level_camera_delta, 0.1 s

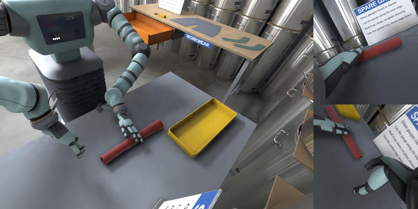R -226 476 250, -9 99 5, 85 10 -51, 63, tips 13 1 104, 18 77 105, 3 77 105. L -69 570 346, 3 82 -57, -74 41 54, 26, tips 47 -87 63, 23 -120 81, 5 -131 83. Base. Camera 550, 8 70 71, 99 -12 0

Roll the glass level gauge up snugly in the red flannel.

R500500500500500500501t500500500i500499500m500500500 L508493492500500501498t501500501i500500500m497505506 B500500500
